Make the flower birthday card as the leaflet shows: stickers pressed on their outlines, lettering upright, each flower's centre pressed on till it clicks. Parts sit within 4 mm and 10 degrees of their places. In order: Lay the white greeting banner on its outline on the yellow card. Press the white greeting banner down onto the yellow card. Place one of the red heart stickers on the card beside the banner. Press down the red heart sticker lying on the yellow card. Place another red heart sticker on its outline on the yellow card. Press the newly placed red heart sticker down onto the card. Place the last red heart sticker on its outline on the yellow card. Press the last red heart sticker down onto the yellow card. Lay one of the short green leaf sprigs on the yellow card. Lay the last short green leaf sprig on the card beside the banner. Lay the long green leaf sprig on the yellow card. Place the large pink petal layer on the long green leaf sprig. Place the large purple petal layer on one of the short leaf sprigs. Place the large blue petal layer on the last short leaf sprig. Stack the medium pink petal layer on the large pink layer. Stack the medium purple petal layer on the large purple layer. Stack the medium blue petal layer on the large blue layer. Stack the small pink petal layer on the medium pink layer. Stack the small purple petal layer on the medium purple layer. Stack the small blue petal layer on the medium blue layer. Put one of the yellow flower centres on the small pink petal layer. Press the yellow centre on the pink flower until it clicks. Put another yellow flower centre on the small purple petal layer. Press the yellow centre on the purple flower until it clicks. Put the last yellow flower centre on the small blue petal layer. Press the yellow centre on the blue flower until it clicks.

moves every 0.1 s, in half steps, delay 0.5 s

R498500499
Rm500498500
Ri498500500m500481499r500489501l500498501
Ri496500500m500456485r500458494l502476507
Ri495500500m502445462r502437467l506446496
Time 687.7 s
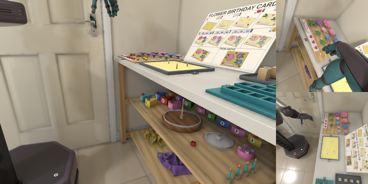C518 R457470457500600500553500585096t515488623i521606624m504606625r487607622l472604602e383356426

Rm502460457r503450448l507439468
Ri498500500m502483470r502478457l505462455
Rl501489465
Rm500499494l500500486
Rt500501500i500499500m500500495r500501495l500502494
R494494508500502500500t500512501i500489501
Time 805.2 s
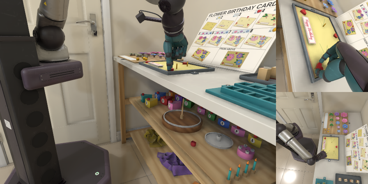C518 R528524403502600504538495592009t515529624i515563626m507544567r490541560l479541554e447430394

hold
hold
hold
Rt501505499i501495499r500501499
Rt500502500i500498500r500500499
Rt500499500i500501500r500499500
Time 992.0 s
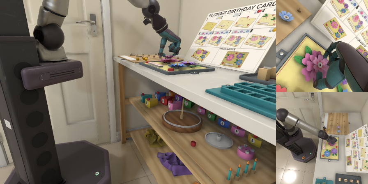C518 R537521451500600500593500538027t517517607i516574609m506544568r490541561l478540555e442419420

hold
hold
hold
Rt499502499i501495498
Rt499500500i500499500m500500502r500500502l500500501
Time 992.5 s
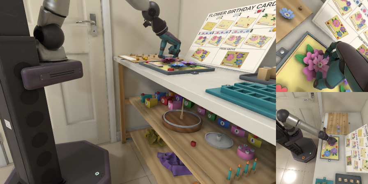C518 R536524451500600500593500538027t517517607i516574609m506544568r490541561l478540555e444419420

Rt499498501i500504501m500500505l501499503
Rt499497501i499505501m500500506l501499504
Ri499506501m500500504r500500502
Ri499502500r500500502
R498496499r500500502l500500501
Rr500500502
R498494499
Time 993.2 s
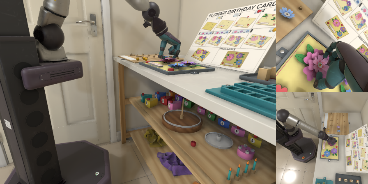C518 R536524451500600500593500538029t516516608i516576609m506543572r490541562l479540557e444419420

R498492499r500499501
R498488499
R498484499
R498478499
R498472499
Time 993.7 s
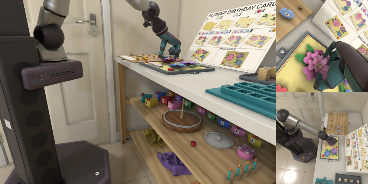C518 R536524451500600500593500538033t516514608i515580610m506543574r490541565l479539560e443419420

R498472510500498500500
R499474528500492500500e496498500
R497482551500486500500e505502502
R497490575500480500500
R494496598500474500500
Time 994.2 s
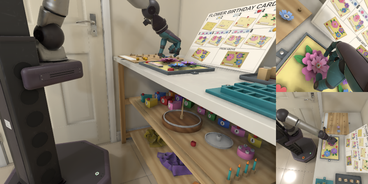C518 R536521451500600500593500538033t516514608i515580610m506543574r490540566l479539560e441418420

R494498618500470500500
R493498626500468500500
R494498628500466500500
R493498630500466500500
R495498631502466501500
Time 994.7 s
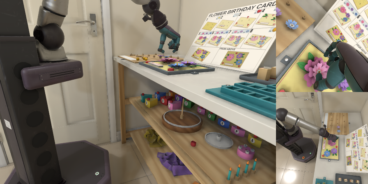C518 R536517460500600500589500546033t516514608i515580610m506543574r490540566l479539560e443418421

R493502626500466500500
R494504618501468498500
R493512600501474498500
R496520579503480499500
R496522553502486501500
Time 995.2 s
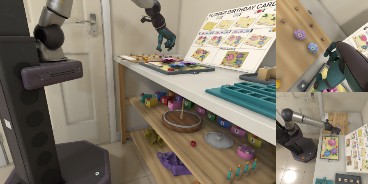C518 R535517488500600500575500566033t516514608i515580610m506543574r490540566l479539560e451423428

hold
hold
hold
hold
hold
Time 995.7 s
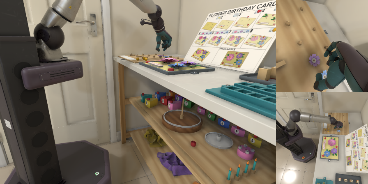C518 R535519510500600500560500580033t516514608i515580610m506544574r490540566l479539560e460430435

R497506501t500502500i500498500
R497512501t500503500i500497500m500500497r500501498l500500498
R497520501t500501500i500499500m500500499r499500500l500500499
R498522499t500502500i500499500m500500498r500500498l500500498
R498522499m500500498r500500498l500500498
R499518497m500500497r500500497
